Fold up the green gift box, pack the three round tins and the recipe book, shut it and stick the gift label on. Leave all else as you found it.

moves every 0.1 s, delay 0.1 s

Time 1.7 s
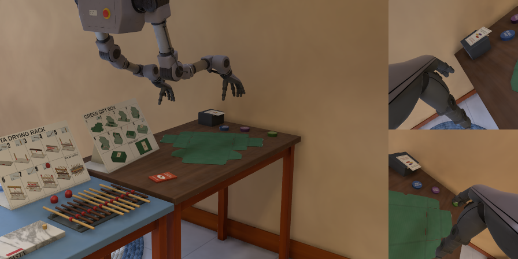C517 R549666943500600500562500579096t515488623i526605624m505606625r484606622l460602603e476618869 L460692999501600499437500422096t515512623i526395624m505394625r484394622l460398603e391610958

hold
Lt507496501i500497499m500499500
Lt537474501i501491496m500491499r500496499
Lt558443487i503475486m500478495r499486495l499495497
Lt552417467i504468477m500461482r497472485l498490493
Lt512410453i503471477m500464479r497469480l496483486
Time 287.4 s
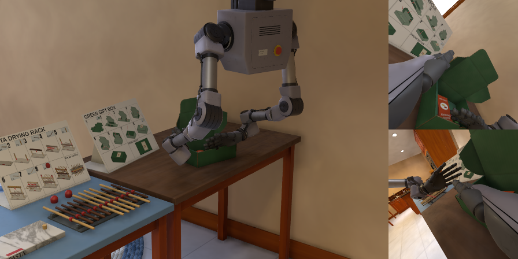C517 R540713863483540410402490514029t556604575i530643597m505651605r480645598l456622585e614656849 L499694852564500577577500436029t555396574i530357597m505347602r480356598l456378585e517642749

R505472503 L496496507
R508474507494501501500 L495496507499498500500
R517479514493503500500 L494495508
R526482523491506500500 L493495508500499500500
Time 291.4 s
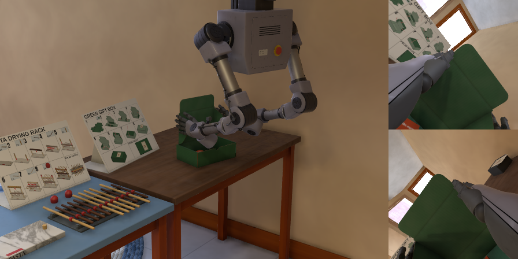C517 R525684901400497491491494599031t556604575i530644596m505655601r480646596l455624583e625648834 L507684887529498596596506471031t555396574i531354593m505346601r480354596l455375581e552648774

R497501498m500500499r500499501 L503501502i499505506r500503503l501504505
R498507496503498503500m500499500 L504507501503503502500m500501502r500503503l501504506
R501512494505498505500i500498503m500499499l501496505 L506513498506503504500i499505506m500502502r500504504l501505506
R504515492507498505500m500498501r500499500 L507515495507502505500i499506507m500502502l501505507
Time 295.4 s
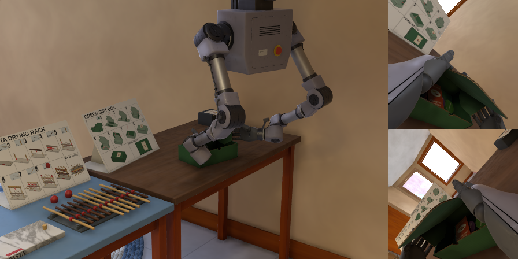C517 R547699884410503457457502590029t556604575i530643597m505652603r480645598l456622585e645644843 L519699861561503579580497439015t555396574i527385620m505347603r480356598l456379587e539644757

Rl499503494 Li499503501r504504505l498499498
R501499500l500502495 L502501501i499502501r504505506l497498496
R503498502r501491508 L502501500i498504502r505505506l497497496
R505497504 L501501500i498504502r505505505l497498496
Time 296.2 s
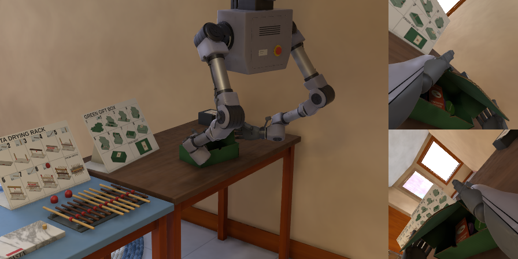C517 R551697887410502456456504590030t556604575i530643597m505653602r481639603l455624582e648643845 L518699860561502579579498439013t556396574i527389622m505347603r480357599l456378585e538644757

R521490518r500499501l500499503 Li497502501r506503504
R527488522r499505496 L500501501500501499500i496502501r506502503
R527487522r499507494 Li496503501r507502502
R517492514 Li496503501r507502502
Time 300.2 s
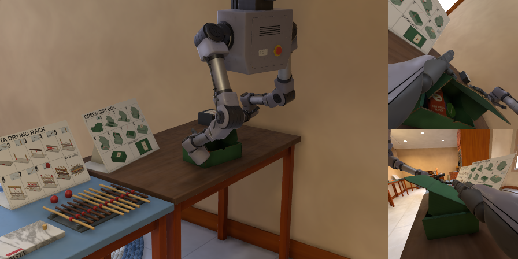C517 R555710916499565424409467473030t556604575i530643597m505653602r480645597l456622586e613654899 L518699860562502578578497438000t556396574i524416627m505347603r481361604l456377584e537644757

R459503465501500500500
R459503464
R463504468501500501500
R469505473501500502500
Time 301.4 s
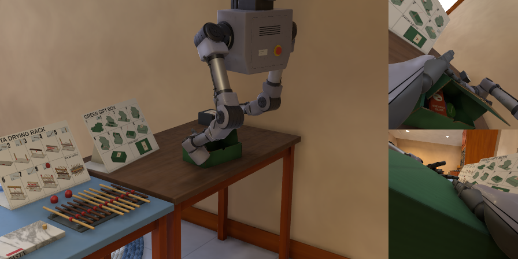C517 R528722894494573432412464469030t556604574i530643597m505653602r480646596l456622586e592658880 L518699860562502578578497438000t556396574i524418627m505347603r481361604l456377584e537644757

L492489493
Rr500498503 L489484491
Rr500497503 L491487492
Rr500497504
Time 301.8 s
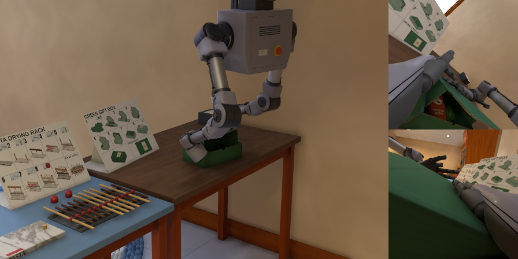C517 R528723894493574433413463469030t556604574i530643597m505654602r480647595l456622586e592658880 L515694858563502578578497437000t556396574i524418627m505347603r481361604l456377584e535642752

hold
Rr500497504
Li502484498m500499499r499494494l500501501
Rt499500500r500496504 Li506447479
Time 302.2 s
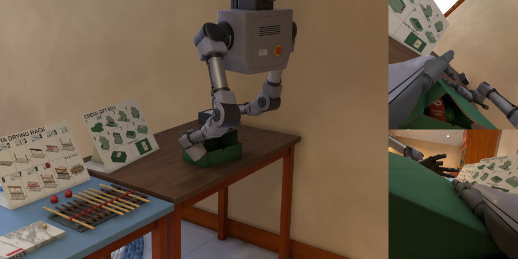C517 R528723894493574433412463469030t556604574i530643597m505654602r480646596l456622586e592658880 L514693857563502578578497438000t556396574i524418627m505347603r481361604l456377584e534641751

Li506442471
Li505460475m500499499r500498497
Li502485486m500499498r500500499
Rt499501500 Li501495494
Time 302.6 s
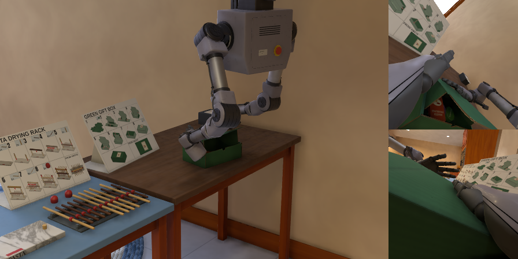C517 R528722894493574433413463469030t555604574i530643597m505654602r480646596l456622586e592658880 L514693857563502578578497438028t556396574i530360601m505346602r480355598l456378586e534641751

Lm500499498
Rt500501500r501496504 Lm500499498
hold
Rt499500500r501495505
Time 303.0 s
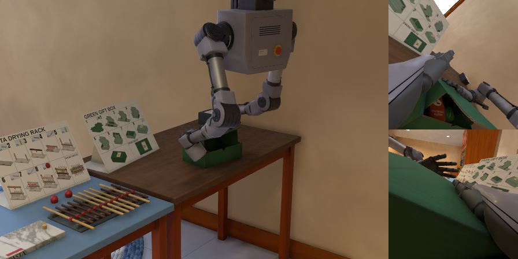C517 R528722894493574433413463469029t555604574i530643597m505654602r480645596l456622586e592658880 L514693857562502578578497438029t555396574i530357597m505348605r480356597l456378586e534641751

R501502499t494502500 L499500500 B499499500
R499502500t499500500 L496500501 B497498500
R497502502t498501500r501495506 L494500503 B494497501
R495502503t503498500 L492500504500501500500 B491496502
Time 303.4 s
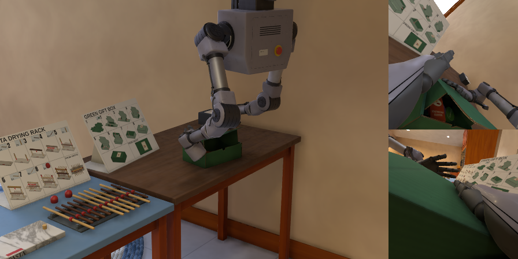C517 R528722894493574433413463469029t553605574i530643597m505654602r480645597l456622586e592658880 L514693857563502578578497438028t555396574i530357597m505349605r480356597l456378586e534642751

R493502504499501499500t502499500 L490501505 B489495502
R491502504t503499500 L489501506 B488494502
R491502504t503499500 L489500506 B487493502
R490502505 L487499507 B486492503
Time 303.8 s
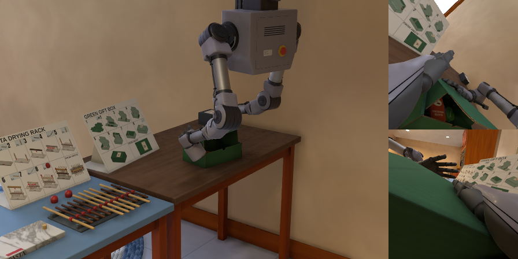C517 R528722894493573432413463469030t556604574i530643597m505654602r480645597l456622586e593657881 L514693857563502578578497437028t555396574i530357597m505349605r480356597l456378586e535643750

R490503505 L488500506500501500500 B486493503
R490502505500501499500t499500500 L488500507 B487493503
R491502504t499500500 L489500506 B488494502
R494502503 L491501504 B490495502
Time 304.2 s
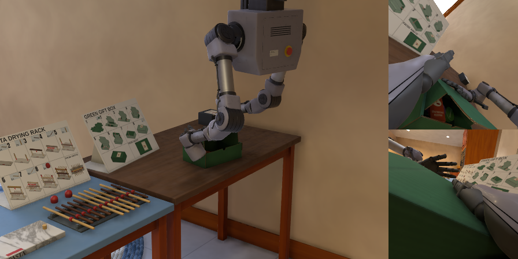C517 R528722894492574433413463469030t556603574i530643597m505654602r480645597l456622586e593655883 L514693857563502578578497437028t555396574i530357597m505349605r480356597l456378586e537645749

R495502503t502499500 L493500503 B492496501
R497502501t503499500 L495500502 B495497501
L498500502 B497499500
R501502499t502499500
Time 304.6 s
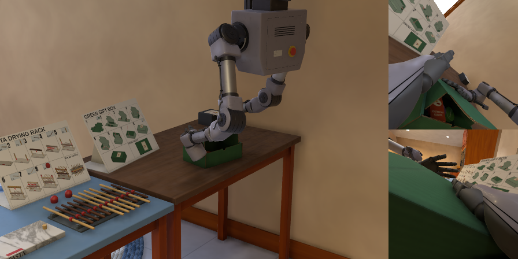C517 R528722894493574433413463469031t558603574i530643597m505654602r480645597l456622586e594654884 L515693857563502578578497437028t555396574i530357597m505349605r480356597l456378586e539646749

Rt499501500
hold
Rt498501500
Rt495502501
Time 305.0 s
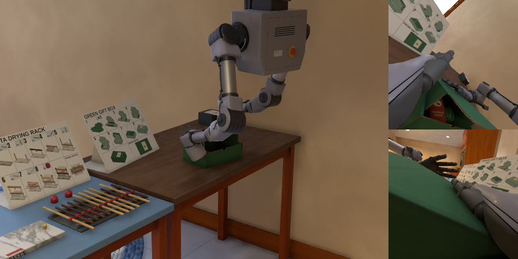C517 R528722894492574433413463469030t558603574i530643597m505654602r480645597l456622586e594654884 L515693857563502578578497437028t555396574i530357597m505349605r480356597l456378586e539647749

hold
Rt496501500
Rt497501500
hold
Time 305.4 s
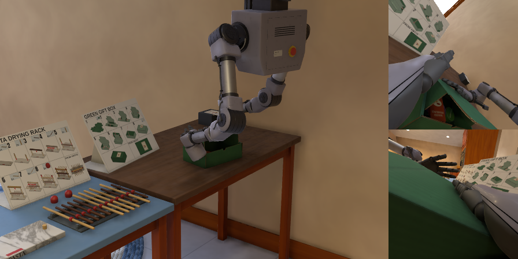C517 R528722894492574433413463469030t555604575i530643597m505654602r480645597l456622586e594654884 L515693857563502578578497437028t555396574i530357597m505349605r480356597l456378586e539647749

Rt498501500
R500500499500500500500 L500495497
L500478489
R501501499 L501461480
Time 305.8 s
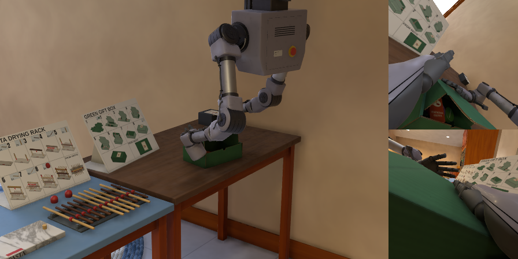C517 R528722894492574433413462469029t553605575i530643597m505654602r480643599l456622586e594654884 L514692857563501578578497437028t555396574i530357597m505349605r480356597l456378586e539646748

L504458477
Rr500497503 L507465480
Rt501500500 L510482486501502500500
Rr500498503 L511494491501504501500
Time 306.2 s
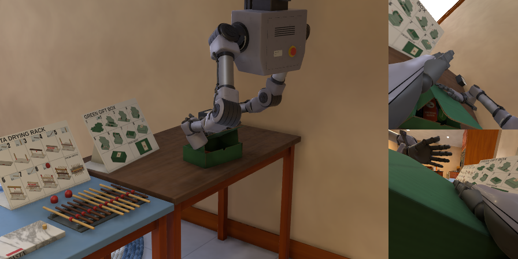C517 R528722894492574433413462469029t553605575i530643597m505654602r480643599l456622586e594654884 L516676848563502578578497437028t555396574i530357597m505349605r480356597l456378586e533635733

L513499495501506502500
Rt498500500r500498502 L513500497501508504500
Rt501499500r501495505 L513501499501511505500
L513500501501513506500
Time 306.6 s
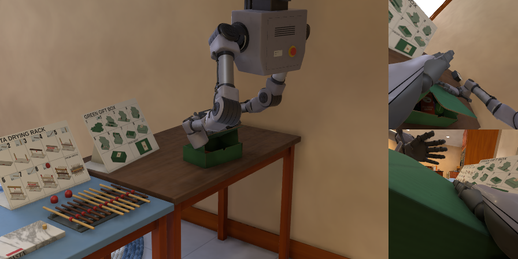C517 R528722894492574433413462469029t553605574i530643597m505654602r480644599l456622586e594654884 L522676846570504572572501430028t555396574i530357597m505349605r480355597l456378586e533633732

Rt501500500r500499502 L514500502501515506500
Rt503499500 L515500502502516507500
Rr500499501 L515500503502517508500
Rt501500500r500500499 L514500504501518508500
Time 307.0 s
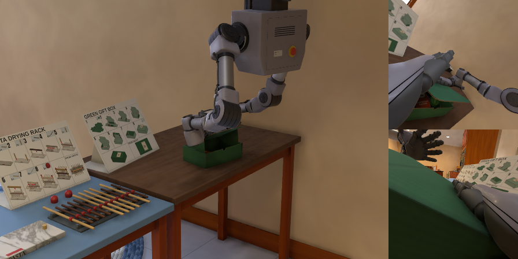C517 R528722894492574433413462469030t556604574i530643597m505654602r480644599l456622586e594654884 L528676846583510555555509417028t555396574i530357597m505349605r480355597l456378586e533636735

L515500505501519509500
Rr500499500 L515500505501518509500
Rr500499501 L515500505501518508500
Rr500498502 L515500505501518508500
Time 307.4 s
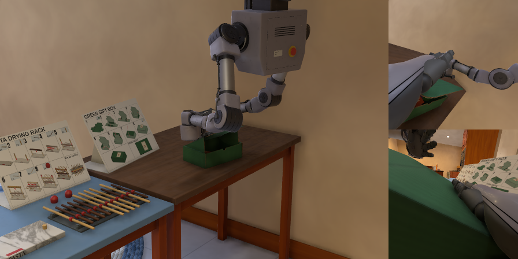C517 R528722894492574433413463469030t557604574i530643597m505654602r480644597l456622586e594654884 L535676848592520533530515406028t555396574i530357597m505349605r480355597l456378585e535643743

Rr500497503 L515500505502517508500
Rr500498503 L515500504502516508500
Rr500499502 L514501503501515507500
L514501503501514506500
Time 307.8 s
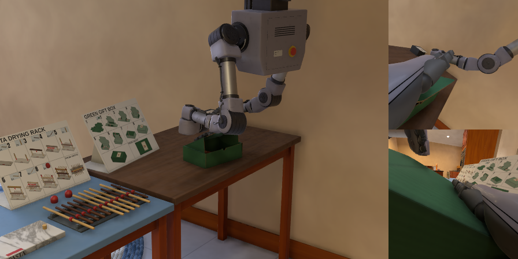C517 R528722894492574433413463469030t556604574i530643597m505654602r480644598l456622586e594654884 L541677849595530511505519402028t555396574i530357597m505349605r480355597l456378585e540649754

L513501501501512505500
Rr500499501 L513501499501509504500
L512502497500507503500
L511504496500504502500
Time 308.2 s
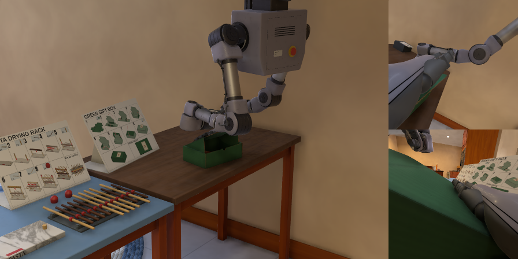C517 R528722894492574433413463469030t556604574i530643597m505654602r480644598l456622586e594654884 L546678848593536496488520403028t555396574i530357597m505349605r480355597l456378585e546653763

L509511494500501501500
L509518492500498501500
R502500498t500500499 L510524492
R504498497500499500500r500499501 L510527491500498500500
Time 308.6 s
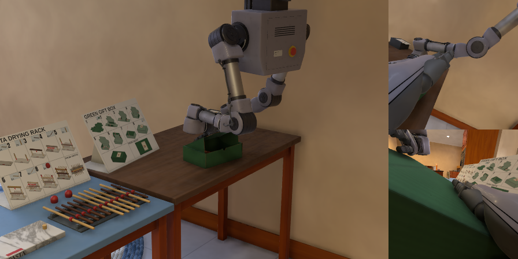C517 R528722894492574433413463469030t556604574i530643597m505654602r480644598l456622586e594654884 L550683846593538496487520403028t555396574i530357597m505349605r480355597l456378585e551652765

R508492495502496501500t499500500 L510527490
R510488493505494503500 L510526489
R507494495508495506500t500500501r500500499 L509527490
R502502499510498508500r500501499 L507528492
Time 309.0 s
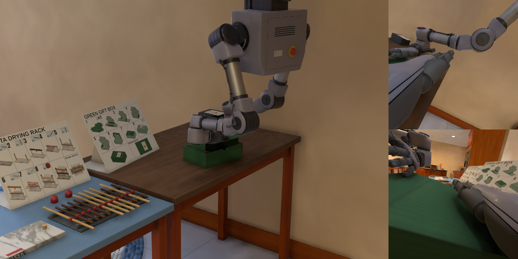C517 R531719892493577437416462462030t555604574i530643597m505654602r480644599l456622586e597655880 L554694842593537497489520403028t555396574i530357597m505349605r480355597l456377584e553651764

R500508501509499508500 L505524494
R499511501506500506500 L503518496
R500513500t501500500 L501510498
R500513500 Ll500502502
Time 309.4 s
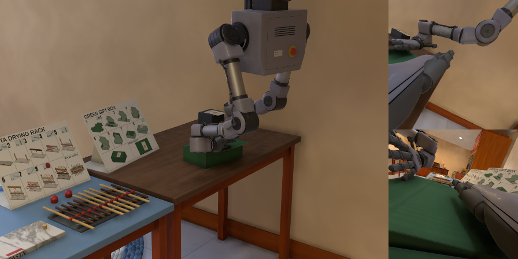C517 R531723893486582445420458457030t556604575i530643597m505654602r480645598l456622585e599656877 L556703840593537497489520403028t555396574i530357597m505349605r480355597l456377584e553652765

R500513500l501498502
R501514499t497501500l501497503
R502514498l501497503 L501500499
R503513498t499500500
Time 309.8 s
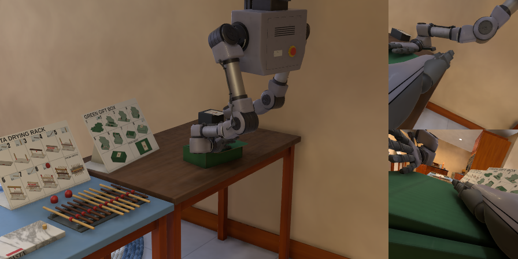C517 R530727893484582446421456457030t556604574i530643597m505654602r479648593l455623583e597655880 L556703840593538497489520403028t555396574i530357597m505349605r480355597l456379586e553652765

hold
R504510497r501494507
R504510496 Ll500499499
Rm500498502
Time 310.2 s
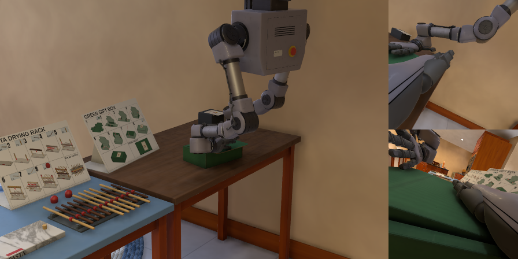C517 R530728894482584448422456455030t555604574i530643597m505655601r479649592l455623583e597655880 L556704840593537497489520403028t555396574i530357597m505349605r480355597l456379586e553652765

Rr501492510
Rr501491511l501498503
Rm500498503r501490512
Rr501491510 L500500498
Rm500497503r501490511l501497504
R505509496496500494500r501490512
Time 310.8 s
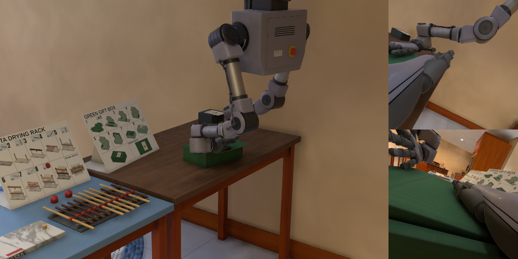C517 R529728894482584449422456455030t555604574i530643597m505654601r479649592l455623584e597656879 L556704840593537497489520403028t555396574i530357597m505349605r480355597l456378585e553652765

Rr501490511l501496505
Rr501489512
Rr502487514 L504503500500497500500
Rm500498503 L509509500500493500500
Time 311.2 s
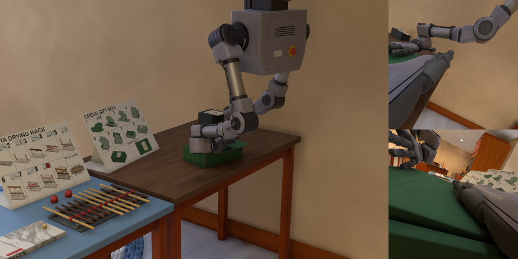C517 R529728894481584448422455456030t555604574i530643597m505653602r480648593l456623585e597656879 L556704840593537497489520403028t555396574i530357597m505349605r480355597l456378585e553652765

Rm500498503 L510514500500493500500
Rr502486514 L506517500
Rm500499501r502485515 L501517502500499500500
L498518503
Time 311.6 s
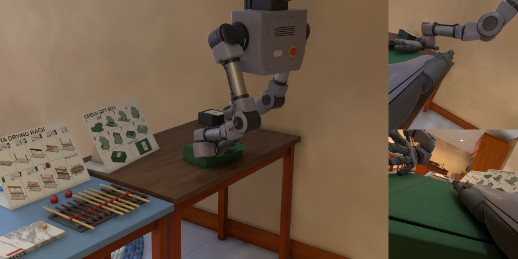C517 R529728894481583448423455456029t555604574i530643597m505652604r480647594l456622585e597655880 L559708840593538504496520402028t555396574i530357597m505349605r480355597l456378585e555651765

Rm500500499r502484515 L496519505
Rr502484516 L494519507
Rm500501499r502483516 L491515509
Rl501497504 L489509512l500501501
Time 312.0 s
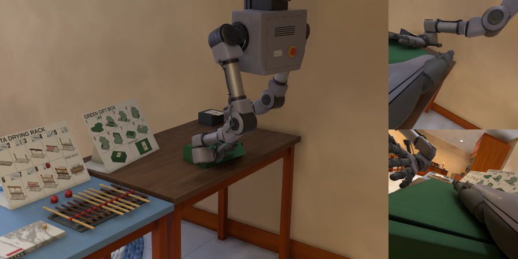C517 R529727894481583448423455456029t555604574i530643597m505652603r480647595l456622585e597655880 L557715843592538505496522403028t555396574i530357597m505349605r480355597l456378585e551654769

Rm500501499r502482517 L490505511
L493504509
Rr502482517l501497503 L495503506497500501500l498493493
Rr502481517 L496503505498500503500l498491491
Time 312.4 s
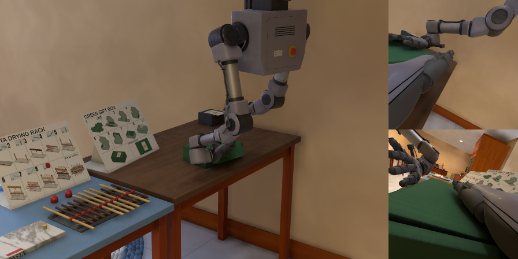C517 R529727894481583448423454456030t555604574i530643597m505653602r480646595l456623585e597655880 L554716845592539506496524403028t555396574i530357597m505349605r480355597l457385593e548655772

L497503503500501504500l498489489
Rr502480518l501497503 L497501502502501506500l497489487
Rr502480519 L497499502504501509500l497488486
Rr502479519 L498499500506501511500l497489486
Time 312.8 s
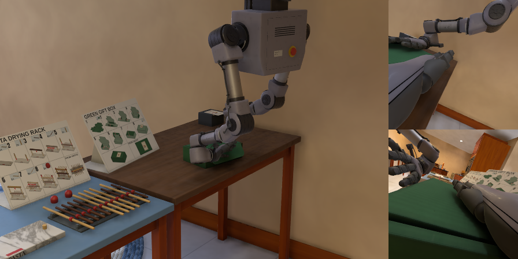C517 R529727894481583447422455456030t555604574i530643597m505653602r480647595l456621586e597655880 L554717845589545506493526404028t555396574i530357597m505349605r480355597l457383591e549655772

Rl501497503 L499499499508501513500l498492489
L500498498510501514500l499493490
Rr502478520 L500498497510501515500l499497495
Rr503477520 L502499495510501516500
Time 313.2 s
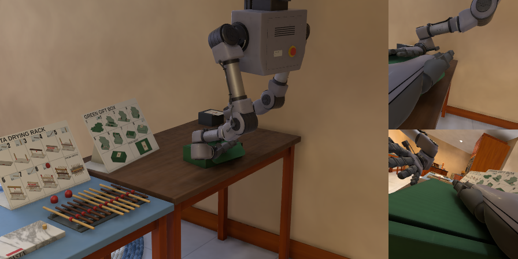C517 R529727894481583447423454456030t555604574i530643597m505653602r480646595l456620587e597655880 L553717845580560510485536408028t555396574i530357597m505349605r480355597l455375582e553653769

L504500493511502516500l500501501
L504500493511502516500l501502503
Rr503476520 L503500493511502517500
Rl500499502 L504499493511502517500l500501501
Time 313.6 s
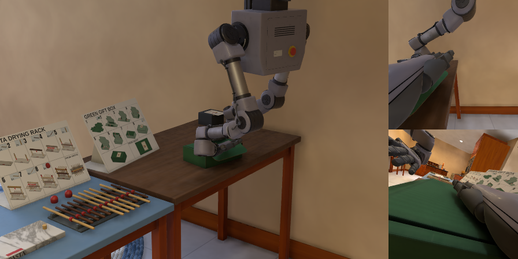C517 R529727894481583447423454456030t555604574i530643597m505653602r480646596l456620587e597655880 L553718843564574519474544414028t555396574i530357597m505349605r480355597l456377585e559650765

L504500494511502516500
Rr503475520l500500501 L504500494511502515500
Rl500501500 L503501494510502515500l500501500
Rr503475520 L503501493510502514500l500501500
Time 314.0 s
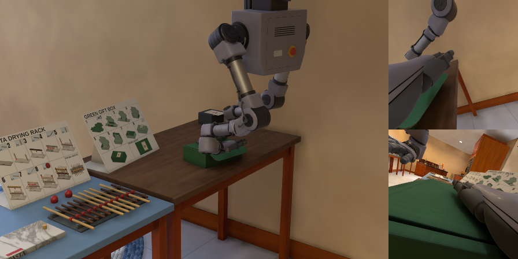C517 R529727894480583447423454456030t555604574i530643597m505653602r480645597l456621586e597655880 L553718842547583530460550423029t555396574i530357597m505349605r480355597l456380588e565646761

L504501494509502513500l499498497
L504500494508502511500
L504500495507501510500
Rl500499501 L503501496505501508500
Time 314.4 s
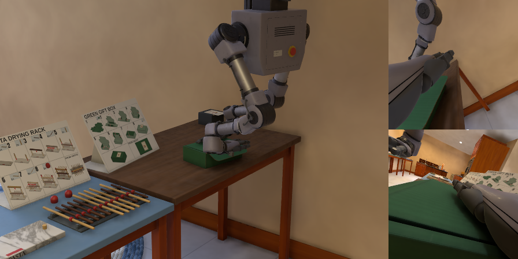C517 R529727894480582447423453456030t555604574i530643597m505653602r480645597l456623585e597655880 L554718840531586540448551431029t555396574i530357597m505349605r480355597l456381589e569643758

Rl501498502 L502501497503501505500
Rr503476520l500499501
Rl501498502 L502500498501500501500
Rl500499500
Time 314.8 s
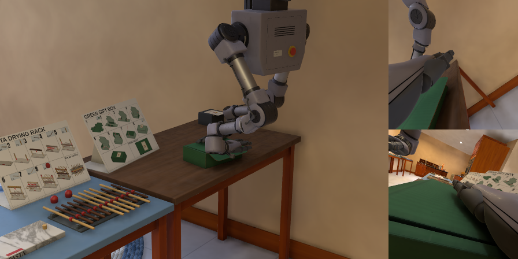C517 R529727894480582447423453456030t555604574i530643597m505653602r480644598l456622585e597655880 L553718839525586544444550434029t555396574i530357597m505349605r480355597l456380589e570641757

Rl501498501
Rl500499500
Rl500499499
Rl500500499
Rr503477518l500500498 L503501498
Rl500501497
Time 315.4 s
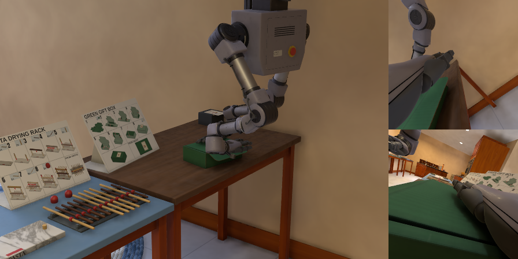C517 R529727894480582447423453456030t555604574i530643597m505653602r480644598l456622586e597655881 L554718839524586545443550434029t555396574i530357597m505348605r480355597l456380589e571641757

Rl500501496 L503501498
Rl500501497
Rl500502495
Rl500500501 Li499504505m500498498r501508508l500501501
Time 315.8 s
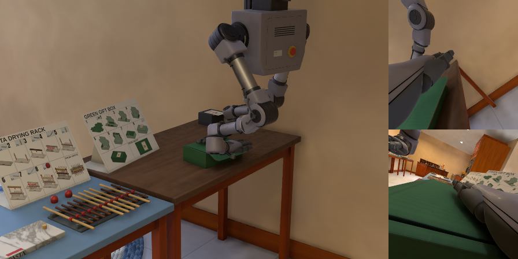C517 R529727894481583447423454456030t555604574i530643597m505653602r480645597l455623583e597655881 L554719839524586545443550434029t555396574i530357597m505348605r480355597l456380588e571641757

Rl500500502 Lm500506506r501511510l502509508
Li500504505m500511511r501511510l502507507
Rr503475520l501498503 Li499511509m500511511r501512509l502509508
Rl500499501 Li499511509m500512510r501512508l502510507
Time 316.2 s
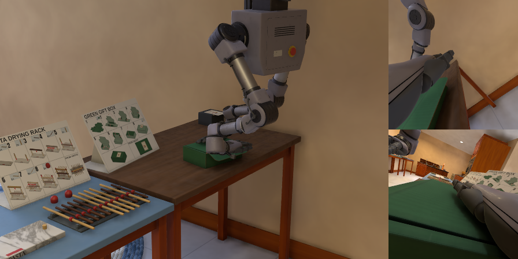C517 R529727894481583447423454456030t555604574i530643597m505653602r480645596l455624583e597655881 L554719839524586545443550434023t555396574i530361602m505355612r481366608l458389597e571641757

Rr503475520 Li499511509m500513509r501512508l502510507
Li499509507m500513509r501513507l502510506
Rl500499501 Li499509506m500513508r501513506l502511505
Rr503474521 Li499511506m500514507r501513505l502511505
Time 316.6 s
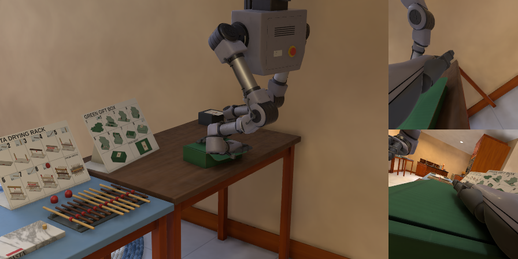C517 R529727894481583447423454456030t555604574i530643597m505653602r480645596l455623584e597655881 L554719839524586545443550434009t556396574i528375613m505370623r483382617l461401605e571641757

Li499510506m500514507r501514504l502511504
Li499509505m500515506r501514504l502511503
Li499509504m500515505r501514503l502511503
Li499511504m500515504r501514502l502512502
